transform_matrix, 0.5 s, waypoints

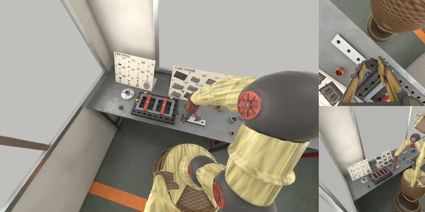R 372 16 122, -1 0 -100, -56 83 0, 39. Base. Camera 40 196 891, 49 3 -87, 7 -100 0
matrix: -0.828 -0.560 -0.009 0.372 -0.560 0.828 -0.002 0.016 0.008 0.003 -1.000 0.122; gripper: 0.039
base: 0.000 0.000 0.000

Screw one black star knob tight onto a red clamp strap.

matrix: -0.135 -0.991 -0.004 0.409 -0.991 0.135 -0.004 0.065 0.004 0.004 -1.000 0.143; gripper: 0.029
